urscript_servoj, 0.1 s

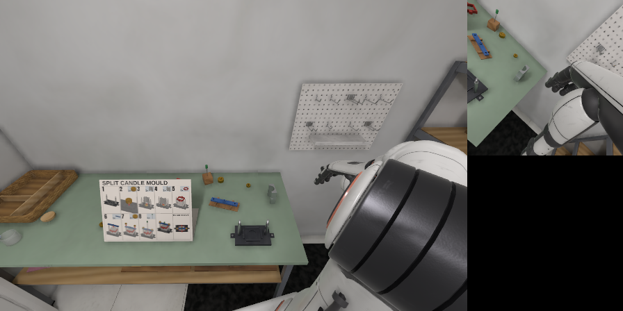R joints 60 -3 118 24 61 -99, 384 -332 322, 0 0 -100, 100 0 0, 136, tips 21 -16 175, 30 149 177, 6 149 178, -18 150 173, -40 147 146. Torso joints 573. Base. Head -13 37. Camera 7 136 856, 79 -19 -59, -23 -97 0
servoj([1.0459, -0.0499, 2.0642, 0.4260, 1.0632, -1.7200])
rq_move(0)
set_thumb([0.021, -0.016, 0.175])
set_index([0.030, 0.149, 0.177])
set_middle([0.006, 0.149, 0.178])
set_ring([-0.018, 0.150, 0.173])
set_little([-0.040, 0.147, 0.146])
set_torso([0.573])
set_base([0.000, 0.000, 0.0000])
set_head([-0.2342, 0.6408])

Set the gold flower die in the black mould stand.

set_thumb([0.021, -0.015, 0.175])
set_index([0.028, 0.149, 0.177])
set_middle([0.006, 0.134, 0.177])
set_ring([-0.018, 0.142, 0.174])
set_little([-0.040, 0.146, 0.147])
set_base([0.000, 0.000, -0.0001])
